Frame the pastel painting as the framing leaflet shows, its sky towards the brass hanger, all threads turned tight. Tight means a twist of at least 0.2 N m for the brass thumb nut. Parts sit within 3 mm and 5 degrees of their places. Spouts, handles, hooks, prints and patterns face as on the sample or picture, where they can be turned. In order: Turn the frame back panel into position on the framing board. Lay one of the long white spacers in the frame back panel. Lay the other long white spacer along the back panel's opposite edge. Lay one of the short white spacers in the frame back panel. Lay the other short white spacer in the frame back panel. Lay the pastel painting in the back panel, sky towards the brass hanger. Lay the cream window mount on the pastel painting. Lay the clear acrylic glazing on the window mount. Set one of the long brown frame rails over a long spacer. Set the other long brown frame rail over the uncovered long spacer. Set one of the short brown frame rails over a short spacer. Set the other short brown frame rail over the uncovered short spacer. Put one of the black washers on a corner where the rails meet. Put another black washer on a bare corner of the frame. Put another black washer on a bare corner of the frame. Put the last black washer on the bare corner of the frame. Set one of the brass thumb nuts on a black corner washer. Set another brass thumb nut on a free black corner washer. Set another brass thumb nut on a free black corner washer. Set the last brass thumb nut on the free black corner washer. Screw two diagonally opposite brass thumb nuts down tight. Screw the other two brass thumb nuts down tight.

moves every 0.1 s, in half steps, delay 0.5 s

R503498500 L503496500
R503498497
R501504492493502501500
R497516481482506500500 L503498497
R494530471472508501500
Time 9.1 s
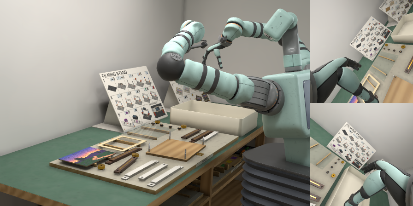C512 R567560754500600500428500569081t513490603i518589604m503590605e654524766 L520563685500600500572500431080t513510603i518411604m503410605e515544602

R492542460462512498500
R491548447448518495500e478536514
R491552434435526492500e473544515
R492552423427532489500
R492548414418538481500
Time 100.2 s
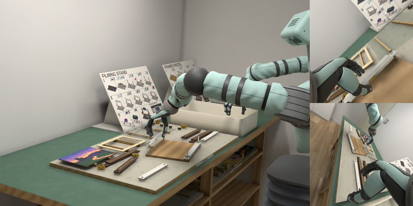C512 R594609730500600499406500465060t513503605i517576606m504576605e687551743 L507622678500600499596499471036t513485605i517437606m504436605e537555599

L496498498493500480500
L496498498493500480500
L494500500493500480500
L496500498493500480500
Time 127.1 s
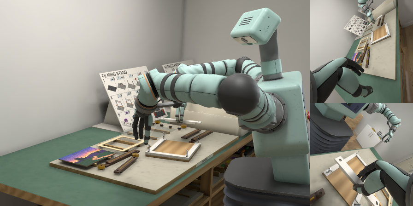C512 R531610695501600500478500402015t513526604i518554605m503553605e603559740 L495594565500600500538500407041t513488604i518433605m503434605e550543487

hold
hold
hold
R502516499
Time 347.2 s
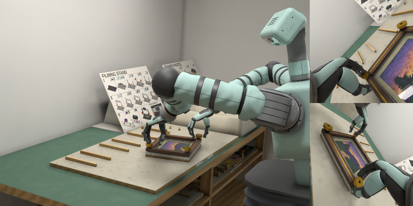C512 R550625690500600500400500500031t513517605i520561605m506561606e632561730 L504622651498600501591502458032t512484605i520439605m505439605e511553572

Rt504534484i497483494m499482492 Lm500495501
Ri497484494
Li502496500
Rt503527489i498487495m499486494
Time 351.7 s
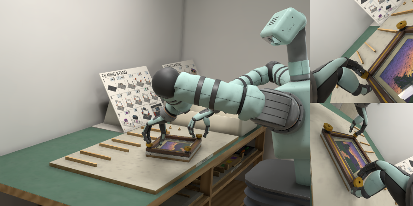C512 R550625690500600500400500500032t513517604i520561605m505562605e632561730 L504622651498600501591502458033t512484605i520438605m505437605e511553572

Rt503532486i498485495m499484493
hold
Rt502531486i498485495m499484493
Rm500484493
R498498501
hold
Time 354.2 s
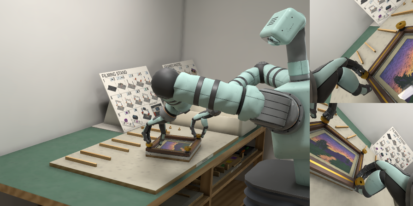C512 R550625689499600500420500561016t507526603i521552604m503558605e620562728 L504622651498600501590502457033t512484605i520437605m505438605e511553572

Rt510522491i497488496m501485494
Rt504508498i499496499m501495498
R501498502t500499500i500501500m500501500 Li500498500
R503496500t500499500i500501500
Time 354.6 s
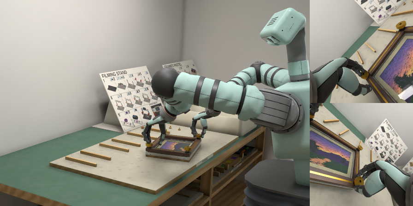C512 R550625689500600501430499571017t507526603i521554605m503557605e615562726 L504622652498600501590502458033t512484605i520438606m505438605e511553572

Rt500499500i500502500m499502500
Rt500498500i500501500m499502500
R500498500500494500500t501493500i500505500m500505500
R499500498499456498500t503493501i499505500m501504500
R500500497499416498500t504495501i499505500m502502500 Lm500497501
R502498499500398500500t504498501i499501500m502498500
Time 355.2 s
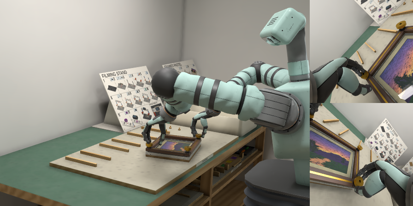C512 R550625690500600501430499572021t507524603i521557605m503559606e615561726 L504622652498600501591502458033t512484605i520438605m505438605e511553572

R500498500500402500500e563488512
R497496500500438503500t502500500 Li500499501
hold
hold
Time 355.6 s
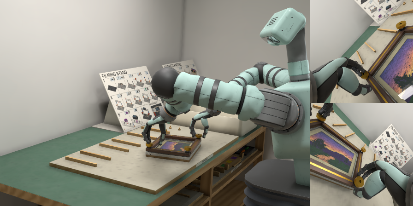C512 R550625689501600500416501554032t509518604i521562605m503564606e619562727 L504622652498600501590502457033t512484605i520437605m505438605e511553572

hold
Rt500503500i500497500m500497500 Li500499500
R500498500500498500500t500508500i500491500m500495500 Li500499500
Rt500510500i500490500m500495500 Li500500501m501498501
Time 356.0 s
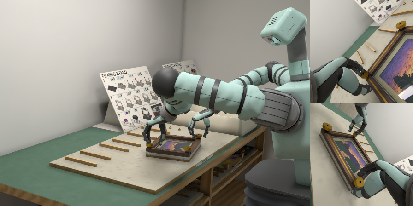C512 R550625690500600501400500501032t512517605i520562605m505561606e632561730 L504622652498600501591502458034t512484605i520437605m505438605e511553572

Rt500504500i500494500m500499500 Li500500501
R499500498t501500500i500499500m500498499 Lm501497502
R499500498t502512496i499493498m500492497
Rt503525490i498487495m500486494
Rt504533484i497483493m500483492
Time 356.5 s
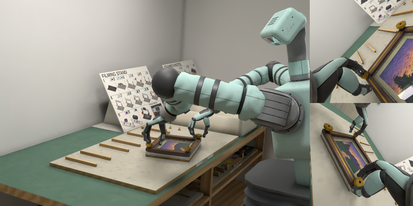C512 R550625690500600500400500500024t512522604i520557606m505559606e633561730 L504622652498600501591502458033t512484605i520437605m505438605e511553572

Rt504532485 Li499500500
Ri497484494m499482493
hold
Rt504529487i498485495m498484494
Rt503523491i498489496m499487495
R499498498500502500500t503522491
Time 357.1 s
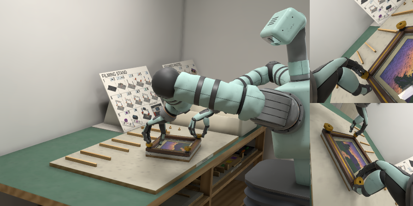C512 R550625690500600500400500500018t513525604i520553605m506557605e633561730 L504622652498600501591502458033t512484605i520438606m505438605e511553572

R499498498500512500500 Lm501497501
R499498498500522500500 Li499500500
R499498498500528500500t503525490i497488496
R499498498500528500500t505529488i497486495m500485494
R500498500500528500500t506531485i497485494m500483492
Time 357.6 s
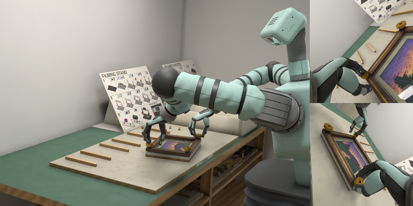C512 R550625690500600500400500500018t513525604i521553605m504557605e633561730 L504622652498600501591502458033t512484605i520438605m505438605e511553572

R500498503502528499500t504531485i498485494m499482492 Li499501500
R500500503502528499500
R501500502500528500500 Lm501497502
R501498502500528500500
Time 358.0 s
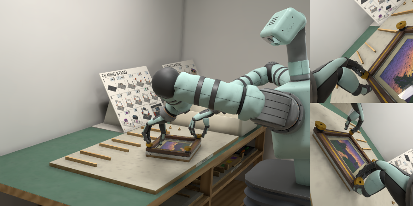C512 R550625690499600500401499514018t511524604i521553605m505557605e631562730 L504622652498600501591502458033t512484605i520437605m505438605e511553572

R500498503500528500500t505528487i496488496
R501500504502534499500e469494492
R503500503502538499500t506527488i496490496m501481492 Lm500496502
R503500503502524499500t507525489m501482492
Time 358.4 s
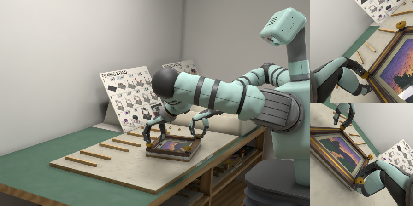C512 R550625689500600500406500534015t513526604i521551604m504557605e627563729 L504622652498600501591502458033t512484605i520437605m505438605e511553572

R504500505499510498500t508524490i497490496
Rt509523490i498491496
Rt509523491m499482493
Rt507518494i498493498m499486495 Lm500495502
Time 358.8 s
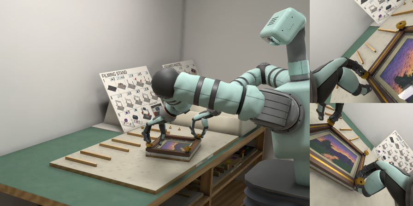C512 R550625689499600500416499554016t510526603i521550605m504559606e621563728 L504622651498600501591502458033t512484605i520438605m506438605e511553572

R504498505t502506499i499498500m500495499 L502516496
Rt494498500i500501500m500501500 Li500501501
Rt494497500i500502500m500501500
R504498505t495497500i500502500m500502500 L502514496m499495502
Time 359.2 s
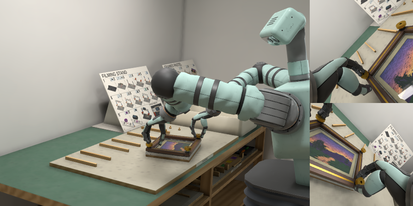C512 R549625689499600500422500563016t509526603i520551605m506559606e618562727 L504622652498600501590502457033t512484605i520438605m506438605e511553572

Rt497497500i499502500m500502500 L502508496
R503494503t499493500i500506500m500505500 L500502497
R503478500t501491500i499508500m500504499 L491494502
R503464497500496500500t502493500i499508499m500501499 L484486506
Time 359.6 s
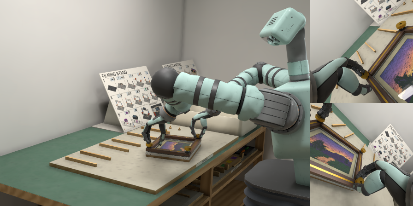C512 R549625689499600500422500563016t514527604i521551605m506560606e618562727 L504622651498600501590502457033t512484605i520438605m506438605e511553572

R509472498500472500500t503497500i499504500m500498499 L480486507i500500499m500498500
R517488498502448499500i499501500m500497500 L481488506m501503499
R520496499500436500500 L491492505
R518500500500434500500i500499500 Li500499500m500503499
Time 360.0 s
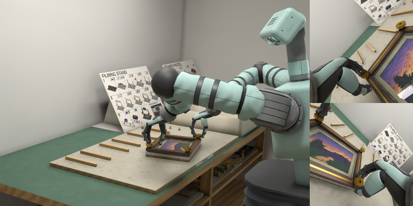C512 R550624690500600500422500563025t509522604i521556605m506563606e619562727 L504622651499600501591501458033t512484605i520438606m505437606e511552572

R516500500500440500500 Lm500502499
R511500498498454501500
R507500499498474501500
hold
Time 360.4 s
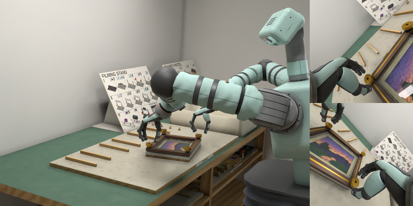C512 R551620690500600500411500546035t512516604i520563605m506564605e626559729 L499620653500600500591500458034t512484605i520439605m505434606e511552572

hold
hold
hold
R500496497
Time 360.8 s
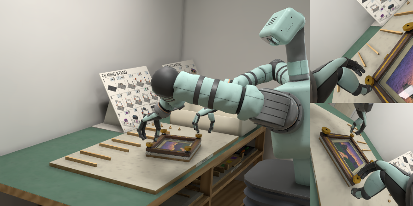C512 R555620690500600500400500504034t512516604i520562605m506563606e638559730 L499619654500600500591500458033t512484605i520438605m505438605e511552572

R500498497 L500500497
R502504499 L502504499
R503510500 L503510500
R503510500 L502516499
R502510499 L500518497
R502512499502500499500 L500516497
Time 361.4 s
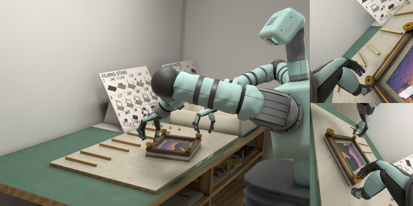C512 R555620690500600500400500500034t512516604i520562605m506563606e639559731 L499619654500600500591500458033t512484605i520438605m505438605e511552572

R502514499m499500500 L502512499
L500506500
L500502500
Ri500501501m500501501
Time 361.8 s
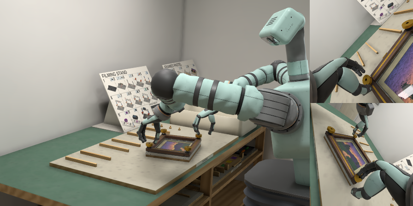C512 R555622690499600500400499500034t512516604i520562605m506562605e639560731 L499623654500600500591500458033t512484605i520438605m505438605e511554573

hold
hold
hold
Ri500502502
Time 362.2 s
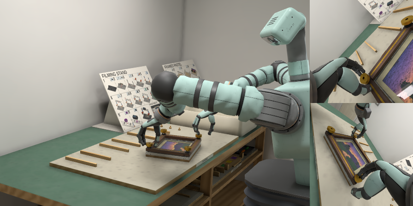C512 R555622690498600501400498500033t512516604i520561604m505561604e638560731 L499625654500600500591500458033t512484605i520438605m505438605e511556574

Rm500502502 L500496500
hold
Ri501503501m500502501
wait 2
Lt500494500i500505500m500505500
Ri501504500 Lt500489500i500511500m500511500
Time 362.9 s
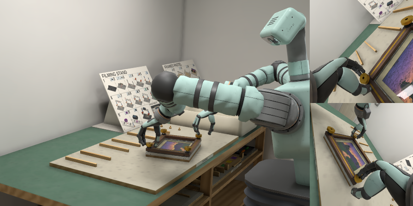C512 R555622690498600500400498500033t512516604i520561606m505562605e639560731 L499625654500600500591500458033t512484605i520438605m505438605e511556574

Rm500503500 Lt501495500i500502500m500502500
Lt502485496i499507498m500507498
Ri501504501m500503501 L500498500t503474490i498512496m499511495
Ri501504501 Lt504468485i498516494m499515493
Ri501504501
Lt503468485i498517494m500516493
Ri501504501
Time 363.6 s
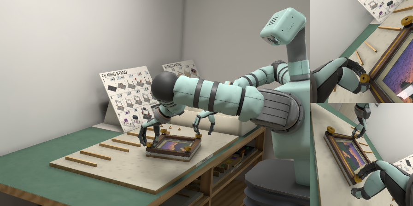C512 R555622690498600500400498500033t512516604i520561605m505562605e639560731 L499625654500600500591500458023t513478605i520443606m506443605e511556574

hold
Lt502471487i498515495m498514494
L500498500500506500500t501475490i499512496m498512495
Ri501505501 L500498500500518500500t501477491i499512497m499511496
Rm500502502 L499498498500526500500
L499498498500528500500t501474489i498513496m500512495
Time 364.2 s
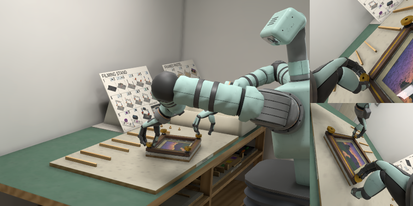C512 R555622690498600500400498500033t512516604i520562605m506562605e639560731 L499625654500600500591500458019t514476604i519444605m506444605e511556574

L498498501500526500500t501471487i498516494m499514494
L500498503500526500500t502470486i498517494
L501498502500528500500t502468485m500514494
Rm499503502 L500498500500528500500
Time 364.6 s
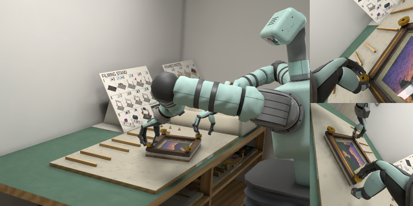C512 R555622690498600500400498500033t512516604i520562605m506562605e639560731 L499625654500600500588500452019t514476604i520444605m505444605e510556572

L498498501502528499500
L498498501502528499500
L500498500500528500500
L500500500500530500500
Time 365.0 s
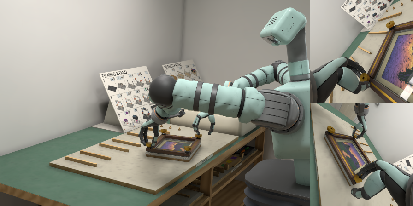C512 R555622690498600501400498500033t512516604i520562605m506562605e639560731 L499625654500600500576500435018t513476604i520445605m504445604e509558568

Ri501506502m500503502 L501500502500534500500e499498493
L501500502500538500500
Ri501506501 L501500502500530500500
L501500502500514500500
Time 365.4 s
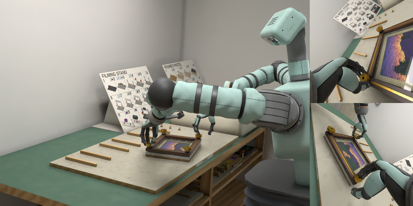C512 R555622690498600501400498500033t512516604i520562605m505562605e639560731 L499625654500600500561500421018t513476604i521445605m505445605e508559564

Ri502507500
hold
Rm500504501 L501498502
Lt500483494i498508497m500507497
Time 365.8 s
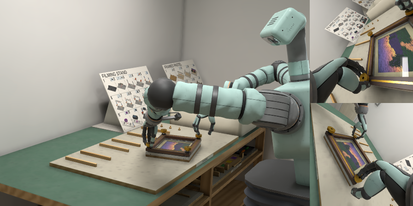C512 R555622690498600501400498500033t512516604i520561606m505562606e639560731 L499625654499600500539500408018t514476604i521445605m505445605e508559561

L501498502499502498500t500501500i500501500m500501500
L501496502i500499500m500499500
Lt500501500i500499500m500498500
Lt499501500i500498500m500498500
Lt500501500i500497500m500497500
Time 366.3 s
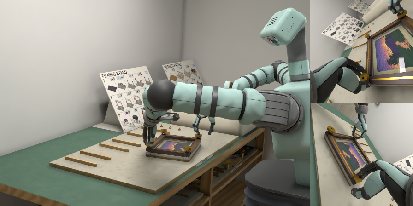C512 R555622690498600501400498500033t512516604i520562605m505562605e639560731 L499625654499600500533501406018t514476604i521445605m505445605e508560561

R502514499 L499500498500476500500t499506500i500495500m500494500
L499500498500436500500t499505500i499496500
L500500500500408500500t499503500m500498500
L501498502500398500500
L500496500500414503500
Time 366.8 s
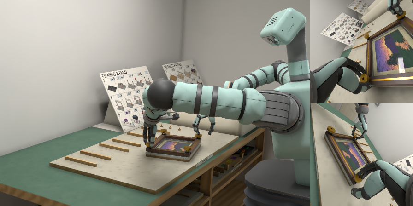C512 R555622690498600501400498500034t512516604i520562605m505562605e639560731 L499625654500600500532500405023t514479605i521443605m505443605e508559561

L500496500500456503500
hold
Rm500502502
hold
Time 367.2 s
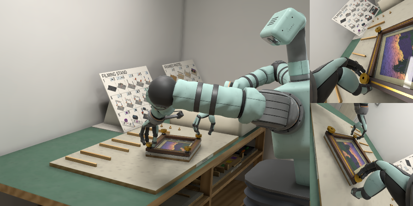C512 R555622690498600501400498500034t512516604i520562605m505563605e639560731 L499625654501600500568500426033t513483605i520439605m505437605e509557566

hold
hold
L500500500
Rm499502501
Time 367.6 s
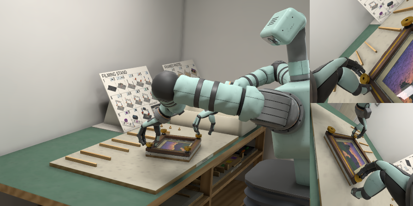C512 R555622690498600501400498500034t512516604i520562605m506563605e639560731 L499625654500600500591500458032t513483605i520439605m505438605e511556573

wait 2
Ri501506501 Lt500494500i500504500m501504500
Li500510500m501510500
Lt500494500m500510500
Lt500495500i500505500m500502500
Lt500494499i499502499m499502499
L502500499t501481494i498508497m499508496
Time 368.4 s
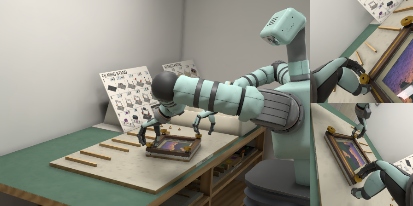C512 R555622690498600501400498500034t512516604i520562605m505563605e639560731 L499625654500600500591500458032t513483605i520439605m505438605e511556574

Lt503471488i498514495m499515494
Lt502477491i498512496m500512495
Lt501477491i498513496m500513495
hold
Rm500501502
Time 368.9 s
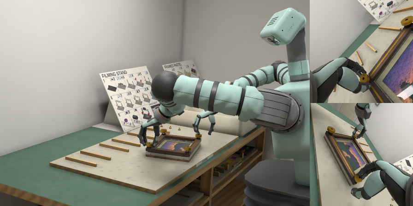C512 R555622690498600500400498500034t512516604i520562605m505563605e639560731 L499625654500600500591500458021t513477605i520444605m505444605e511556574

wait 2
L499500498500512500500
L499500498500522500500
R502514499499500496500 L499500498500526500500t501475491i498514496m499513495
L499500498500528500500t500472489i498516495m499514494
L500500500500528500500t500469486i498517494m500515493
L499500498500528500500t499468485i498517494m500516493
Rm500501501 L499500498500528500500
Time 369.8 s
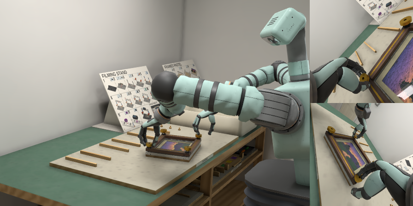C512 R555622690498600501400498500034t512516604i520562605m505562605e639560731 L499625654500600500589500454019t514476604i520445605m505445605e510556573

L499500498500528500500
L499500498499528498500t497470486
L499500498499528498500
L499500498500532500500t496472487i496515494m501515493e498500489
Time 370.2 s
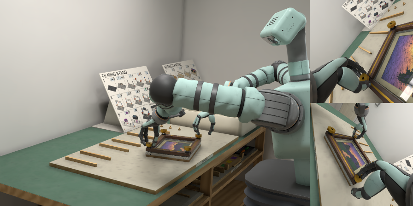C512 R555622690498600500400498500034t512516604i520562605m505562605e639560731 L499625654499600500578501437017t516476604i520446605m504445605e509558568

L499500498500536500500
L497500500500524500500t495473488
hold
L499500498t493471487
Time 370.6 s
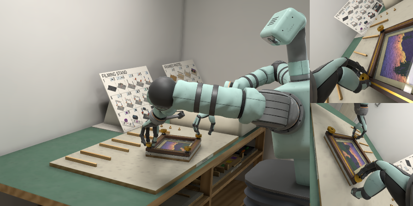C512 R555622690498600500400498500034t512516604i520562605m505562605e639560731 L499625654500600500563500422016t517475604i521446605m504445605e509559565

hold
Lt497478491i499512496m500511495
L499498498t498492498i500504499m500504499
Lt500501500i500499500m500499500
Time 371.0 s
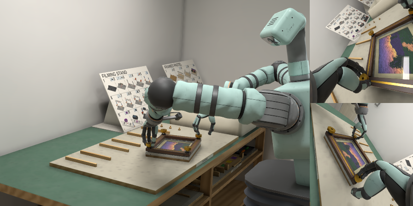C512 R555622690498600500400498500034t512516604i520562605m505563605e639560731 L499625654499600500545500411017t518475604i520446605m504446605e508559562

L499496498t500501500i499499500
Lt500501500i499499500m500498500
L500498500t499502500i499498500m500498500
L500500500500496500500t498506500i500495500m500494500
L502500499500464500500t496506500i500494500m501494500
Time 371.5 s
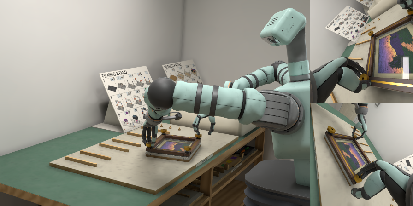C512 R555622690498600500400498500034t512516604i520562605m505563605e639560731 L499625654499600500545500410017t518476604i521446605m504445605e508559562

Rm500500501 L502500499500428500500t496504500i500496500m501497500
L501498502500414500500t496501500i500499500
L500498503500418500500
L500498500501448502500
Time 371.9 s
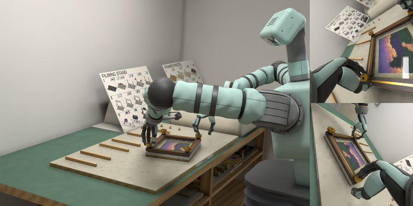C512 R555622690498600500400498500034t512516604i520562605m505562605e639560731 L499625654499600500544500410023t518478604i520443606m504443605e508559562

hold
L500498497498496501500
hold
Ri502507500
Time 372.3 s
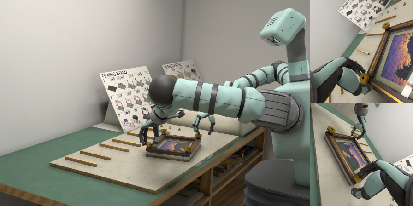C512 R555622690498600500400498500034t512516604i520562605m505562605e639560731 L499625654500600500578500438033t514483604i520438606m505438605e509557569

Lt500497500i500504500m500503500
Lt500491500i500506500m500508500
Ri501506501 Lt500492500i500506500m500505500
Lt500495500i500506500m500505500
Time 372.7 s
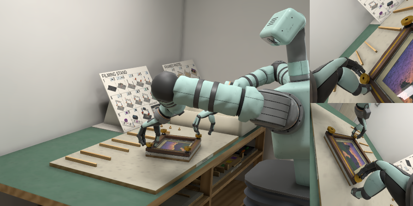C512 R555622690498600500400498500034t512516604i520562605m505562605e639560731 L499625654499600500591501458032t513483604i520438606m505438605e511556573

Lt500499499i500502499m500501499
Lt501487496i499508498m500507497
Ri500505501 L500500500t502474490i498513495m500512494
Lt504467485i497518494m499516493
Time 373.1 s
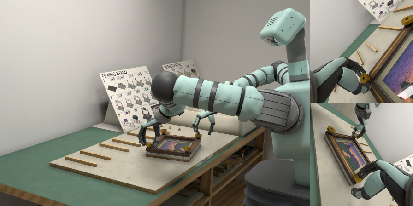C512 R555622690498600500400498500034t512516604i521563605m505562605e639560731 L499625654499600500591501458023t513479605i520442606m505443605e511556574

hold
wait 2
Ri500504501
hold
L500498500500502500500
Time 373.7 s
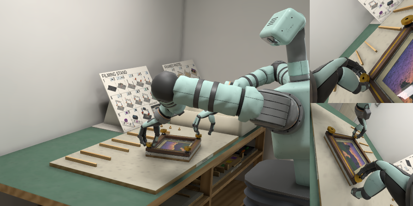C512 R555622690498600500400498500034t512516604i520563605m505562605e639560731 L499625654499600500591501458018t512476604i520445605m505445604e511556574

L500498500500512500500
Ri500504501 L499498498502522499500e496500483
L499498498500526500500
L500498500499526498500
Ri500504500 L500500500499526498500
Ri500503500 L500500500500528500500
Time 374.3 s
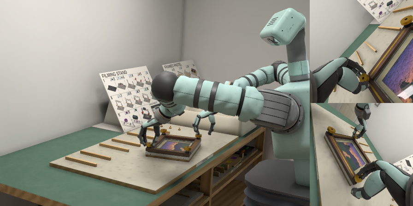C512 R555622690498600500400498500034t512516604i520563606m505562605e639560731 L499625654499600500590501457018t512476604i520445605m503446605e511556574

Rm501501501 L501498502500528500500t500469485i498518493
L501500502502528499500
L501500502502528499500t497469485m502513494
L501500502500528500500
